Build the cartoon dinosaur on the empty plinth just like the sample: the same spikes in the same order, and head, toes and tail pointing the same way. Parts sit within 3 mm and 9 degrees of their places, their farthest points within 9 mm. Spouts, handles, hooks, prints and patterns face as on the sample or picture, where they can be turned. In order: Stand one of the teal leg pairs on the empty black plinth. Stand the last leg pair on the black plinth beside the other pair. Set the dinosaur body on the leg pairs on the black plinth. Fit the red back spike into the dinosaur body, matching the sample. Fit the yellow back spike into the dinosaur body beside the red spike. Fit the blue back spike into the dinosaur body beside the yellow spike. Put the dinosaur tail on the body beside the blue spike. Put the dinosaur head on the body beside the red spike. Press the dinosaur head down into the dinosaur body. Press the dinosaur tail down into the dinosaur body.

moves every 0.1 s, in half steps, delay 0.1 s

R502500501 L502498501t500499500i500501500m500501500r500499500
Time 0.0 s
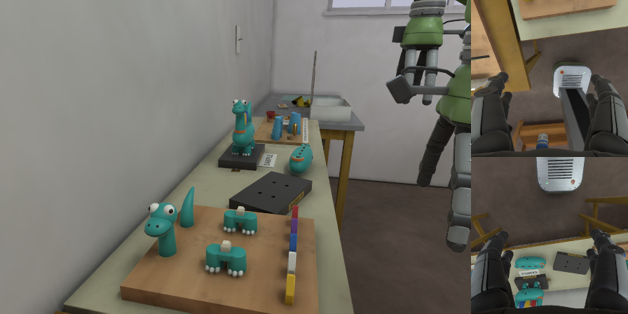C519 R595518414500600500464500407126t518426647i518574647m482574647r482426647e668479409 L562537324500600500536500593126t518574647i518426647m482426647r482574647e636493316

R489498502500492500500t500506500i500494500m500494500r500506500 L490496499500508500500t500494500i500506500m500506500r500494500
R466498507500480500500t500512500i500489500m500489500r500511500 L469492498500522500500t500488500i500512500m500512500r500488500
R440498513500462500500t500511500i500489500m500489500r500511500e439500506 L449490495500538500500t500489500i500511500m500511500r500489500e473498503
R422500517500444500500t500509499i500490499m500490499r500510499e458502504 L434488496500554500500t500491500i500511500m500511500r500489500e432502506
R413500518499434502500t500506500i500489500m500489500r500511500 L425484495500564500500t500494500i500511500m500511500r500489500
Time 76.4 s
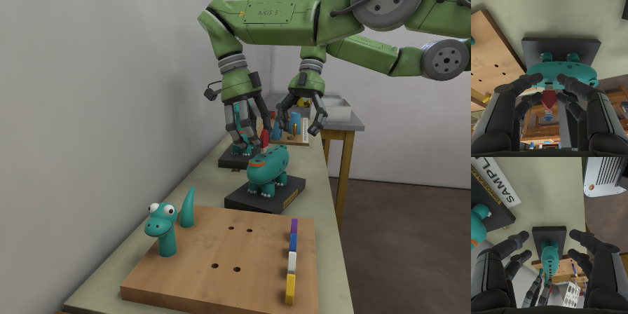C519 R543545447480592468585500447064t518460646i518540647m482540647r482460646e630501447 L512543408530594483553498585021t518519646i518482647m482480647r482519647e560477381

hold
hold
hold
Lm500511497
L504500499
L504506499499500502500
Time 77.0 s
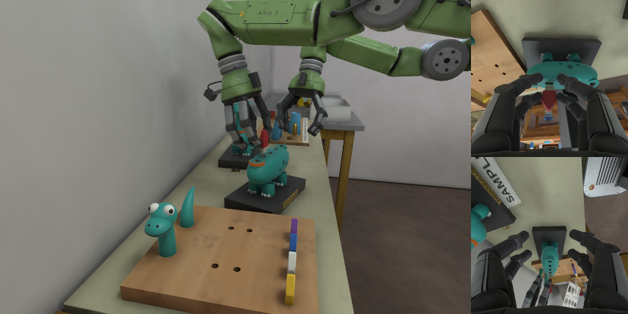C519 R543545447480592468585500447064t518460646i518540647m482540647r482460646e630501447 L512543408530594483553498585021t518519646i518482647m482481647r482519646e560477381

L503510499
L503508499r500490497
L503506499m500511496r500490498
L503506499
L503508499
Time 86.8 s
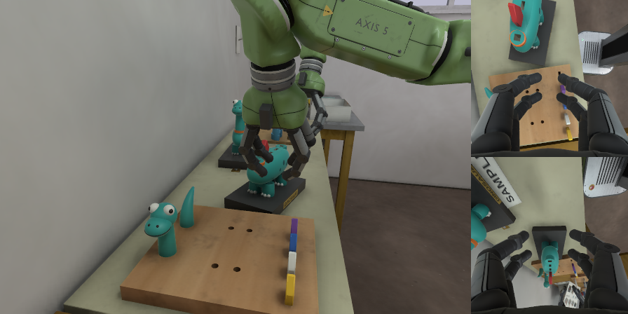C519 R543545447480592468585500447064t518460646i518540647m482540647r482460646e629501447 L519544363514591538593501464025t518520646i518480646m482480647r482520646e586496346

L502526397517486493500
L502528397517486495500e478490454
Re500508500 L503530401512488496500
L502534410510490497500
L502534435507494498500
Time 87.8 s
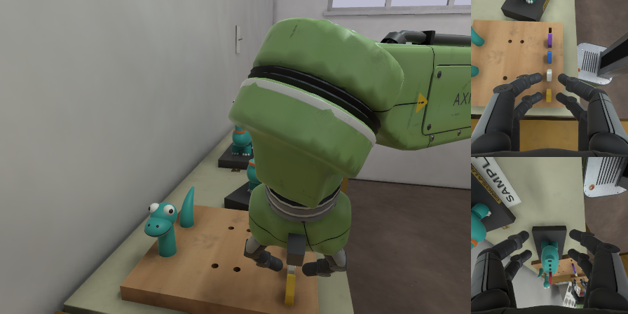C519 R543545447480592468585500447064t518460646i518540647m482540647r482460646e629501447 L519556329513582556598500478024t518520646i518481646m482481647r482519646e579496330

hold
hold
L502512501i500501500m500502500r500499500
L501524503t500496499i500506498m500507498r500494498
L501528503t500499500i500501500m500501500r500499500
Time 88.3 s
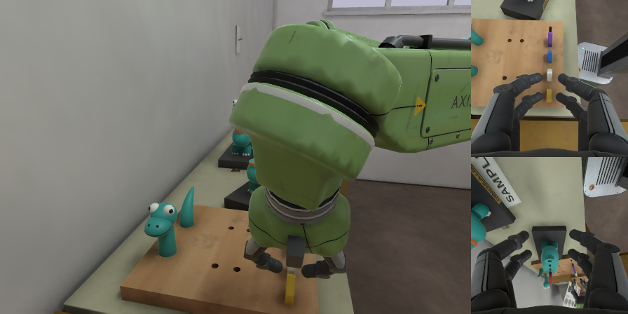C519 R543545447480592468585500447064t518460646i518540647m482540647r482460646e629501447 L519558329513582556598500478023t518520646i518481646m482482647r482519646e579497330

L502522501t500499500i500502500m500502500r500498500
L502518501t500496499i500506498m500506498r500494498
L502514501t500497501i500503501m500503501r500497501
L504508501t500497501i500503501m500503501r500498501
Lt500497501i500502501r500498501
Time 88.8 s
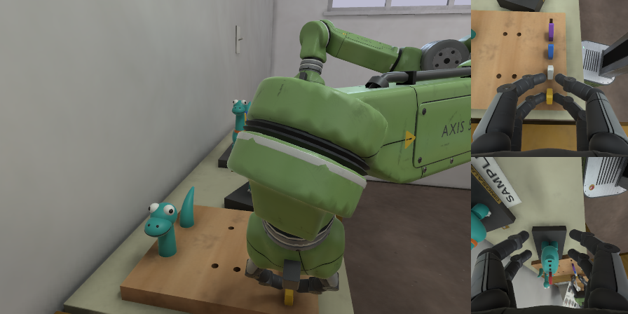C519 R543545447480592468585500447064t518460646i518540647m482540647r482460646e629501447 L519564330513582556598500478013t518516646i518487646m482487646r482514646e578500330

Li500500501m500501500r500499500
L502498501t500497499i500505498m500506498r500495498
Lt500494497i500510496m500511495r500490496
L502496501t500494497i500511495m500512495r500489496
L502482501i500507497
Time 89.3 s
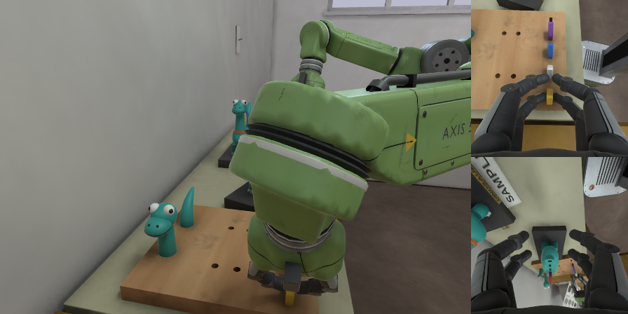C519 R543545447480592468585500447064t518460646i518540647m482540647r482460646e629501447 L519564330513582556598500478000t518509644i518495644m482490646r482512646e578501330

L502466501r500490496
L504446501t500503501i500496502m500503499r500497499
L503428503
L504412514500502500500t500502501i500497501
L503404529500504500500t500497499i500503498m500509496r500492497
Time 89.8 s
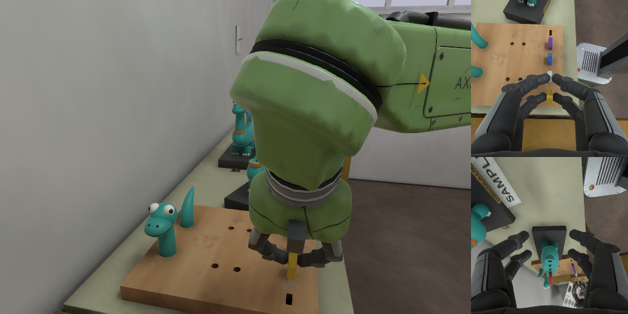C519 R543545447480592468585500447064t518460646i518540647m482540647r482460646e629501447 L519551330512582556598500478003t518511645i518493645m482489646r482512646e579495331

L505410553501506498500t500495498i500506497m500511495r500489496e505452521
Re500500500 L506424572501508498500e507468528
L507446589501512498500t500498499m500510496e509486535
L505464601503512499500t500503501i500497502m500503499r500497499e506500536
L505476608503512499500e505506535
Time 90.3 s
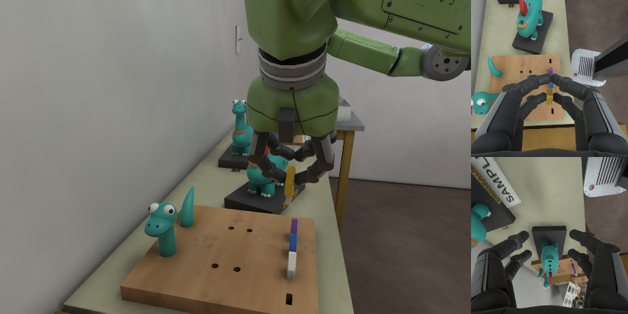C519 R543545447480592468585500447064t518460646i518540647m482540647r482460646e629501447 L520533347517582554596500471000t518509644i518495643m482490646r482512646e582484337

L507480606502512501500i500497501m500504499e505506535
L509482607502514501500t500498500i500503499m500509497r500492497e503506535
Re497498501 L509482607503514499500t500495498i500506497m500511495r500489495e495508532
L507482608503512499500
L505480608502512501500r500490496
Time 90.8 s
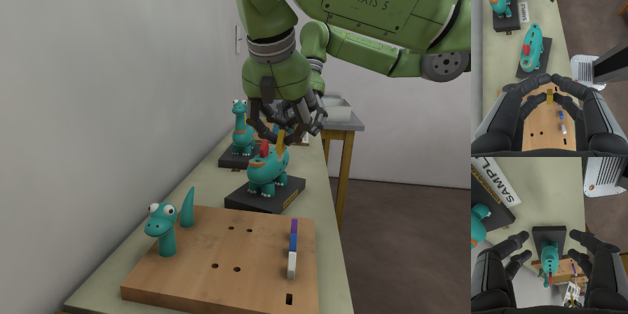C519 R543545447480592468585500447064t518460646i518540647m482540647r482460646e629502447 L521528375523582552592499460000t518509644i518495644m482490646r482512646e583486347

L505482606502512501500t500503501i500496501m500503499r500497499
L508484604500512500500
L508494604500512500500i500497501
L507508600502510501500t500498499i500503499m500508497r500492497
L505530582502508501500t500495499i500506498m500511496r500489496
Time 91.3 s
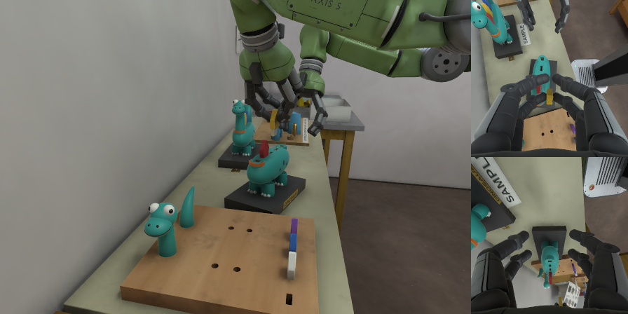C519 R543545447480592468585500447064t518460646i518540647m482540647r482460646e629502447 L522526405530582549586499449002t518511645i518493644m482489646r482512646e578487358

L503548558502506501500t500496499i500506498
L501552532t500498499
L502544511t500503501i500497502m500503499r500497499
L504526501
Lt500501500i500499500m500506498r500495498
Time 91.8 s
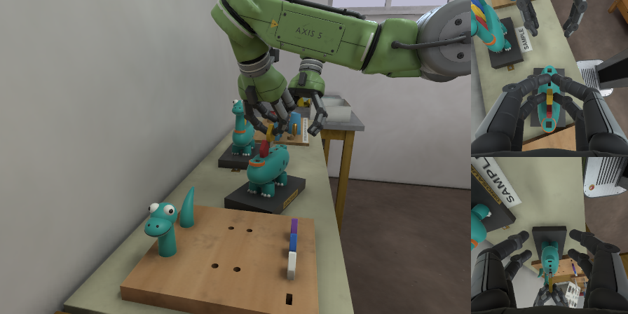C519 R543545447480592468585500447064t518460646i518540647m482540647r482460646e629502447 L522536414531582548585499447001t518511645i518493645m482489646r482512646e576494361

Lt500496498i500505497m500511495r500489495
Lr500489496
hold
Lt500501501i500498501m500505498r500495498
Lt500503502i500497502m500503499r500497499
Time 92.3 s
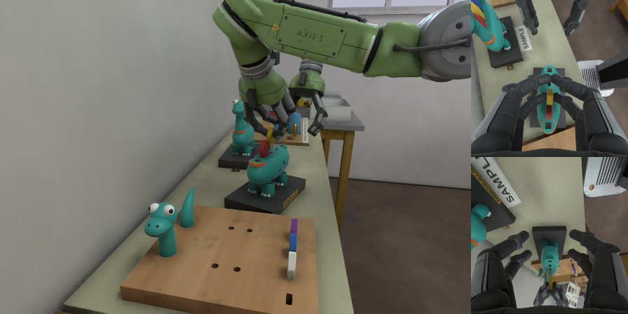C519 R543545447480592468585500447064t518460646i518540647m482540647r482460646e629502447 L522537414531582549585499447000t518509644i518495644m482490646r482512646e577494361

Lt500502501i500497501
L503504499501500498500t500498499i500502499m500508497r500492497
L500510500502500494500t500496497i500506497m500511495r500489495
L500512500t500496498
L502512501t500498499r500490496
L503514499t500503501i500496501m500503499r500497499
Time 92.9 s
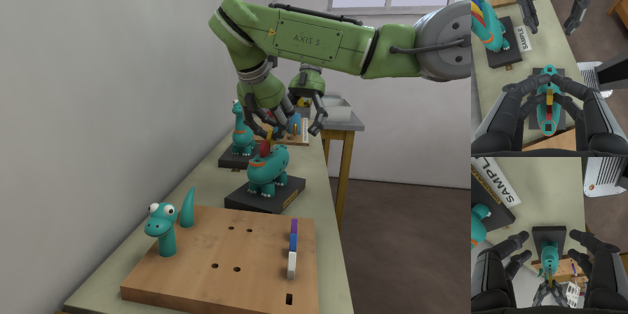C519 R543545447480592468585500447064t518460646i518540647m482540647r482460646e629502447 L522538414533580549585498447000t518509644i518495643m482490646r482512646e575494361

L504516499
L504512499t500502501i500497501
Lt500498499i500503499m500508497r500492497
Lt500495499i500506498m500511496r500489496
L502502501
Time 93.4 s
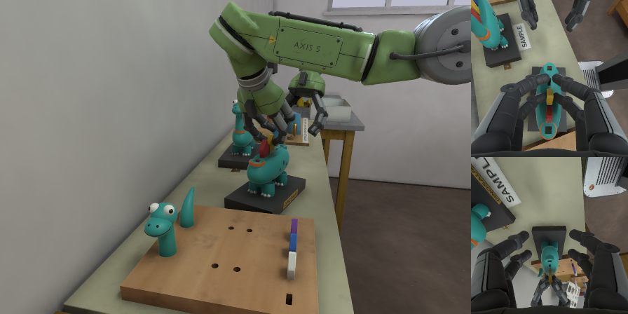C519 R543545447480592468585500447064t518460646i518540647m482540647r482460646e629502447 L522541414533580549585498447000t518510644i518494644m482490646r482512646e576496361

Lt500498499m500510496r500490496
L503500499t500501500i500501500m500506498r500493498
L503496499497500501500t500504501i500494502m500500499r500499500
L504490501489500507500t500506502i500490503m500496501r500503501
L505484504480500514500m500495501
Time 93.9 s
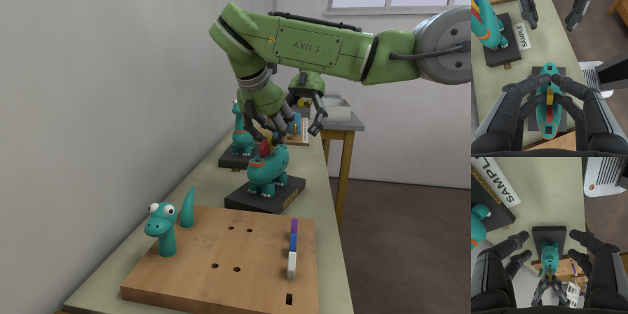C519 R543545447480592468585500447064t518460646i518540647m482540647r482460646e629502447 L522541414533581549585498447000t518510645i518494644m482489646r482512646e576495361

L507480505476500519500r500503500
Re497498501 L509480505474500519500m500498500e513500517
L507480505474500519500r500501500
L504482506474500519500t500498500i500502500m500503500r500497500
L505482504473500518500t500496500i500505500m500505500r500495500
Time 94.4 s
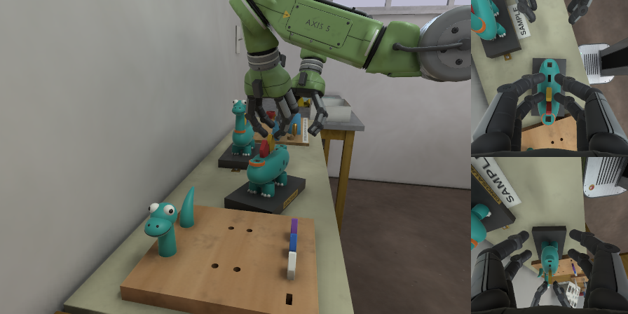C519 R544545447480592468585500447064t518460646i518540647m482540647r482460646e629502447 L523537415518594529585500447013t518515646i518486646m482485647r482516646e580494366

L505484504475500517500t500496500m500505500
L504490501484500509500t500496500i500505500m500505500r500495500
L504496501494500504500t500496500i500505500m500505500r500495500
L503508499t500496500i500505500m500505500r500495500
L503518497500502500500t500496500i500504500m500505500r500495500
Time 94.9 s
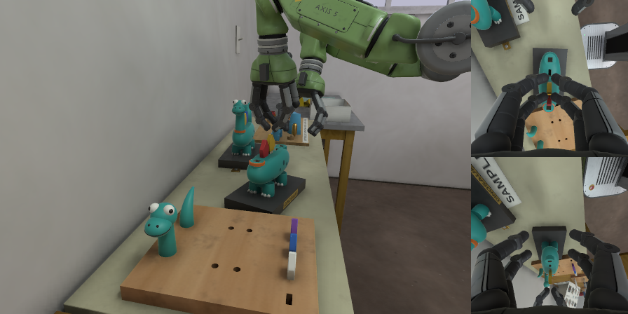C519 R543545447480592468585500447064t518460646i518540647m482540647r482460646e629502447 L523535415509599515585500447000t518508646i518492647m482492647r482508647e582493369

L503520497t500498499i500504498m500504498r500496498
L503518499t500491496i500514494m500514494r500487494
L504520499t500496498i500506497m500506497r500494497
L504522499r500494498
L505528498499500497500i500505498m500504499
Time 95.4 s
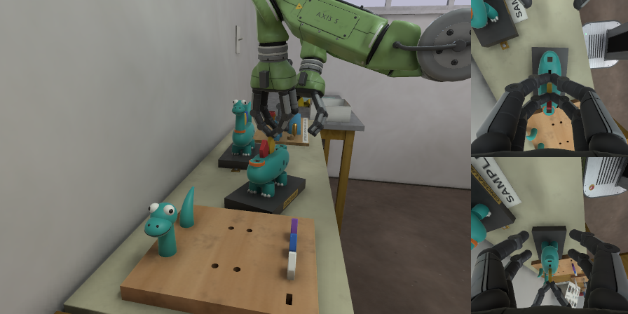C519 R544545447480592468585500447064t518460646i518540647m482540647r482460646e629501447 L523538415508599514585501447000t518507646i518495646m482496645r482508647e582495368

L508532496499500496500t500497499i500505498m500503500r500494498
L506534496
Lm500503500
hold
Lr500494499
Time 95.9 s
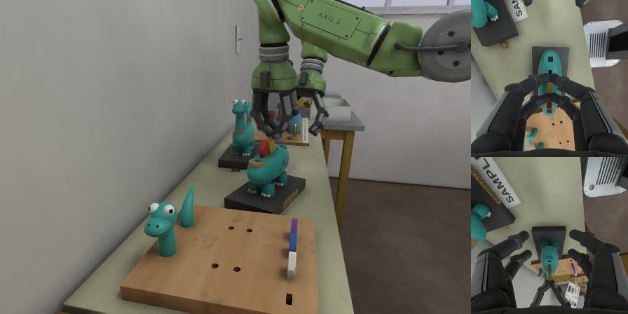C519 R544545447479592468585500447064t518460646i518540647m482540647r482460646e629502447 L523538415507599514585501447000t518507647i518494646m482496644r482508646e582496369

L506530496t500497499i500504498r500495499
L505514498501500496500t500501499i500500499m500498501r500499500
L503498499500500500500t500502500i500497500m500495502r500501501
L501480496t500510500i500489500m500487502r500510501
L502466488t500512500i500486500m500483502r500513500
L504468463505498498500r500511500
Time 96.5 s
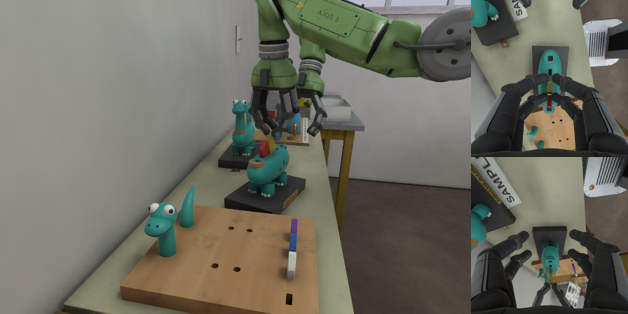C519 R543545447480592468585500447064t518460646i518540647m482540647r482460646e629502447 L523535414507599513585501447014t518516646i518486646m482485646r482515646e583493368

L505486438508494496500t500502500i500497500m500497500r500503500
L504510417513488494500i500500501m500501500r500500501
L502528403516486491500t500501500i500499500m500500501r500501500
L500538398519484488500r500501500
L499542400519482488500t500501500i500499500m500499500
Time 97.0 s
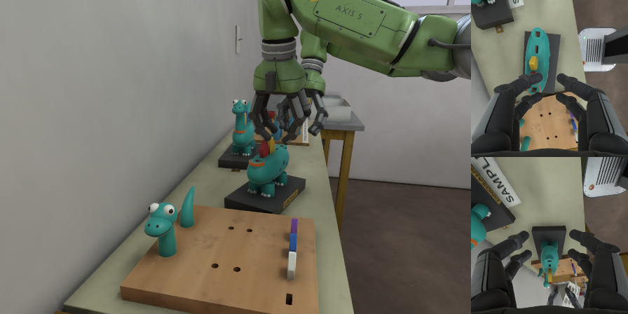C519 R544545447480592468585500447064t518460646i518540647m482540647r482460646e629502447 L524537396511596524589502454022t518519646i518481647m482480647r482520647e588495359

L501544401521480488500
L505544400522480491500m500501500
L505542402522480493500
L505542402520482492500
L503540406517484493500
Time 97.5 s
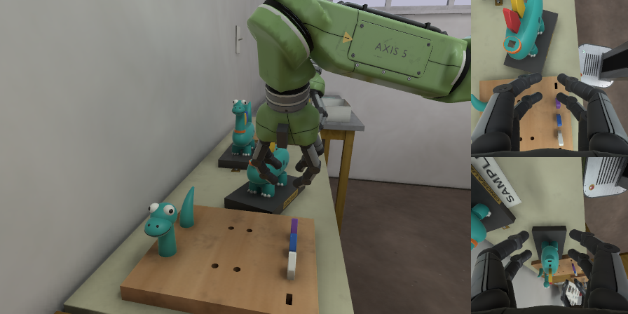C519 R543545447480592468585500447064t518460646i518540647m482540647r482460646e629502447 L524548370513588546596501471023t518520646i518480647m482480647r482520647e592500349

L503538412515486495500
L503530431510490497500
L501520454507494498500
L504508478
hold
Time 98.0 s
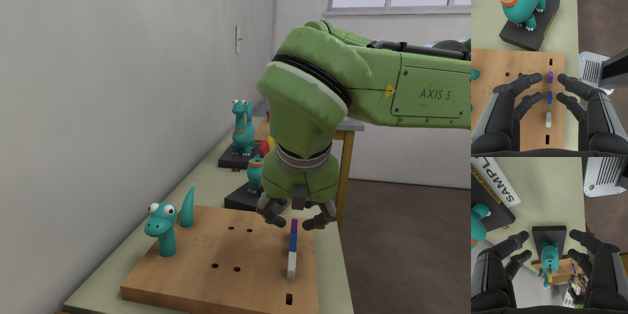C519 R543545447480592468585500447064t518460646i518540647m482540647r482460646e629502447 L524556352511581557598500481023t518520646i518480647m482481647r482520647e590502342

L504498501497500501500
hold
hold
hold
hold
L502512501t500499500i500503499m500503499r500497499
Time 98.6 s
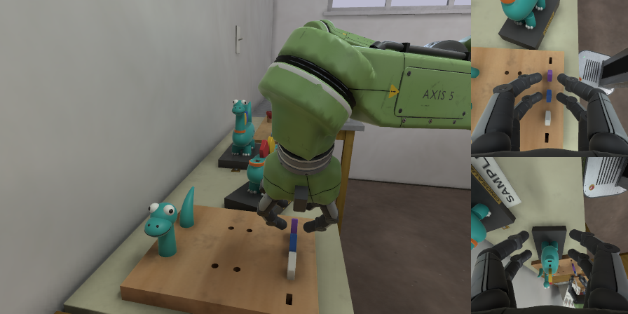C519 R543545447480592468585500447064t518460646i518540647m482540647r482460646e629502447 L524556352511582556598500481023t518520646i518480647m482481647r482520647e590502341

L502526501500502500500t500495498i500508497m500508497r500492497
L502528501t500499500i500502500m500502500r500498500
L502524501500502500500t500497499i500505499m500505499r500495499
L502520501t500501501i500497501m500497501r500503501
L504514501t500498500i500503499m500503499r500497499
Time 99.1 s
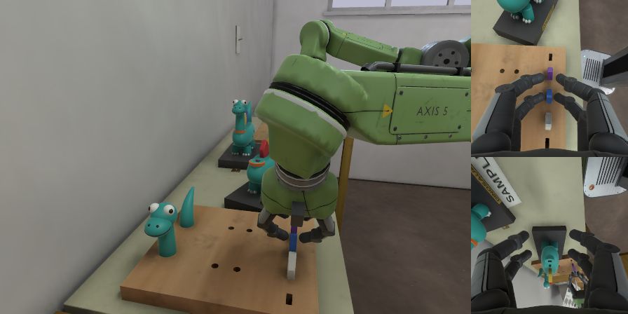C519 R543545447480592468585500447064t518460646i518540647m482540647r482460646e629502447 L524562352512582556598500479015t518516645i518485645m482486646r482515645e589505341

L504508501t500500501i500500501m500500501r500501501
Lt500497501i500502501m500503501r500498501
L502500501t500497501i500502501m500503501r500498501
Lt500495500i500504500r500496500
Lt500497499i500504499m500504499r500497499
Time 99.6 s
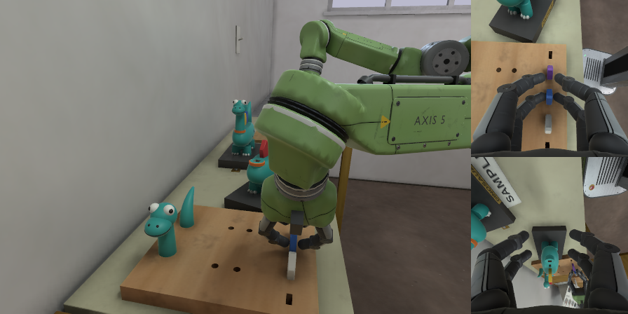C519 R543545447480592468585500447064t518460646i518540647m482540647r482460646e629502447 L524564352512582556598500479011t518513647i518487646m482488647r482514646e589506341

L503496499t500495497i500508497m500509496r500492497
L503482499t500493497i500510496m500512495r500489496
L502462501t500495498r500489496
L503440503
L504420506t500502501i500497501m500504499r500497499
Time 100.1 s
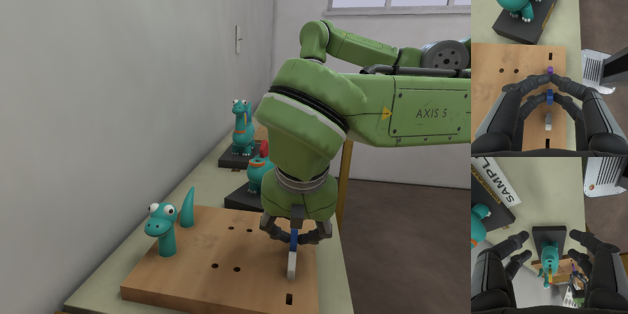C519 R543545447480592468585500447064t518460646i518540647m482540647r482460646e629502447 L524559352512582556598500479000t518507644i518495644m482490646r482512646e590502341

L504406518500504500500e501460504
Re500500500 L503398535500506500500e497456509
L502408560500510500500t500498499i500503499m500509497r500492497e495464515
L505426582501514498500t500496498i500506497m500511495r500489496e493478521
L507450600503516499500
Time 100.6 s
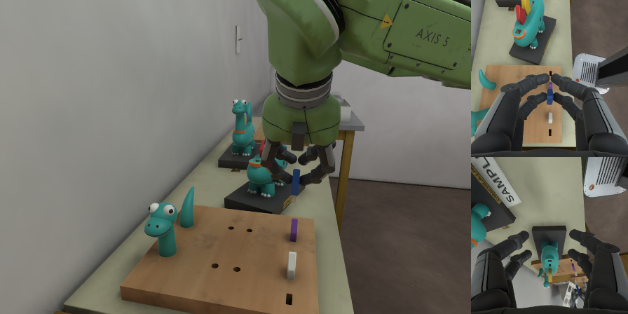C519 R543545447480592468585500447064t518460646i518540647m482540647r482460646e629501447 L524537359513582555597500476000t518509645i518492645m482490646r482512646e590493344

L504464609502516501500
L505474612503516499500t500502501i500497502m500503499r500497499
L507474613503516499500
L507476613502516501500i500498501e475500534
Re497504501 L505478612502518501500t500498499i500504498m500508496r500492496e470504536
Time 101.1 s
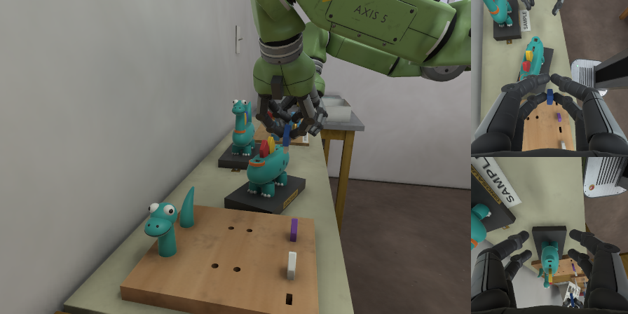C519 R543545447480592468585500447064t518460646i518540647m482540647r482460646e629501447 L525528387522582553592499462000t518509645i518493645m482490646r482513646e587491351

L505486612502516501500t500496498i500507497m500511495r500489496
L506496610502514501500i500506497
L506524593502510501500i500504498r500490496
L503546569502508501500t500502501i500497501m500503499r500497499
L503554539
